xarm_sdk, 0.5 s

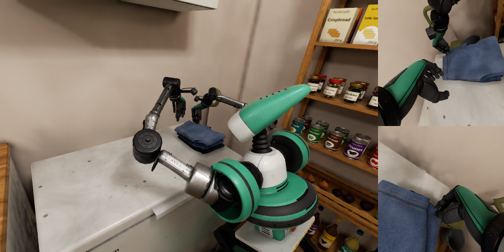R 654 -143 925, -10 9 -99, 99 -3 -11, 1, tips 15 35 124, 22 50 126, 4 51 126, -13 47 122, -28 49 109. L 577 52 1029, -2 1 -100, -56 83 2, 45, tips 15 -17 125, 21 -77 126, 4 -77 125, -13 -77 122, -28 -79 109. Base. Camera -137 620 1420, 67 -60 -44, -64 -77 8
right.set_servo_cartesian([654.2, -142.6, 925.2, -173.9, -4.7, 87.9])
right.set_gripper_position(8)
right.move_thumb(14.8, 34.9, 124.3)
right.move_index(22.2, 50.4, 125.5)
right.move_middle(4.2, 51.4, 126.0)
right.move_ring(-12.5, 47.1, 121.8)
right.move_little(-28.0, 49.1, 109.3)
left.set_servo_cartesian([577.3, 52.0, 1029.1, 178.8, -0.3, -145.8])
left.set_gripper_position(396)
left.move_thumb(14.9, -17.2, 124.7)
left.move_index(21.3, -77.1, 125.9)
left.move_middle(4.1, -76.9, 125.5)
left.move_ring(-12.6, -76.8, 121.8)
left.move_little(-27.6, -79.1, 108.9)
base.move(0.0, 0.0, 0.0)

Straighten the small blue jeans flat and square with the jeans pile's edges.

right.set_servo_cartesian([654.2, -146.6, 924.0, -173.9, -4.7, 86.6])
right.set_gripper_position(0)
right.move_thumb(17.7, 56.2, 116.3)
right.move_index(19.9, 38.2, 120.2)
right.move_middle(4.5, 44.7, 122.0)
right.move_ring(-12.5, 47.0, 121.8)
right.move_little(-27.7, 49.5, 109.3)
left.set_servo_cartesian([577.7, 51.7, 1028.7, 178.8, -0.3, -145.8])
left.move_thumb(15.1, -17.7, 124.9)
left.move_index(21.4, -76.9, 125.8)
left.move_middle(4.1, -76.8, 125.4)
left.move_ring(-12.7, -76.6, 121.8)
